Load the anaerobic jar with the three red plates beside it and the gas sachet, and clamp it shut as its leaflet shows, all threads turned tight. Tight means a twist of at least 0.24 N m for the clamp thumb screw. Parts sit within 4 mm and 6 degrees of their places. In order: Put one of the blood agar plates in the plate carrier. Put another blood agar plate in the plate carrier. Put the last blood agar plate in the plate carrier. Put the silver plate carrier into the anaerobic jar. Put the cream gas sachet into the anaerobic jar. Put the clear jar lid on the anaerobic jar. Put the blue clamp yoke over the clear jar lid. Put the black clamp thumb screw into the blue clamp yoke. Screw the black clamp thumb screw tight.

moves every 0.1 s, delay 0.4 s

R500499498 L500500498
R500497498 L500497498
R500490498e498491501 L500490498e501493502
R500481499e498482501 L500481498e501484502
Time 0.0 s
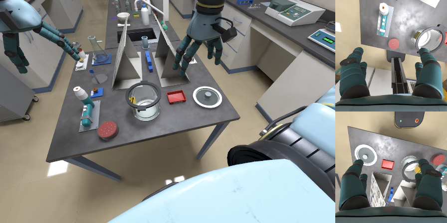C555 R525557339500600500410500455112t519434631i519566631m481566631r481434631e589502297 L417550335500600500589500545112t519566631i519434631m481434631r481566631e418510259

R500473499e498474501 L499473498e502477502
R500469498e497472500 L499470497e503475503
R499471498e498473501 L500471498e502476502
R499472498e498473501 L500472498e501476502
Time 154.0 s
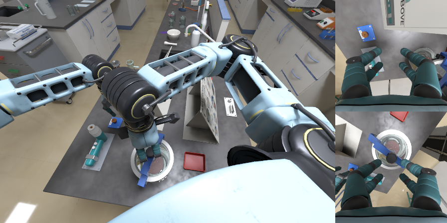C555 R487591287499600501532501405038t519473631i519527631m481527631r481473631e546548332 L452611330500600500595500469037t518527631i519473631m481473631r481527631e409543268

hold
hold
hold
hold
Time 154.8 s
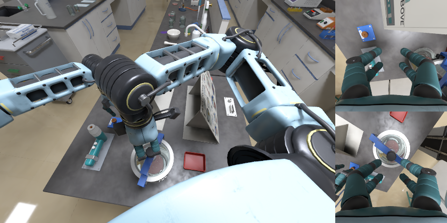C555 R487585286499600500532500405038t519473631i519527631m481527631r481473631e546543332 L452610330500600500595500469037t518527631i519473631m481473631r481527631e409543268

hold
hold
hold
hold
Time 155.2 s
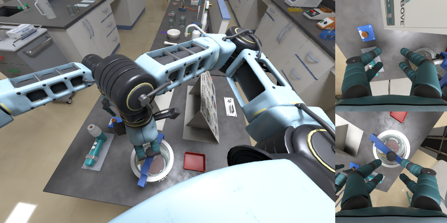C555 R487586286499600500532500405038t519473631i519527631m481527631r481473631e546543332 L451610330500600500595500469037t518527631i519473631m481473631r481527631e409543268

done
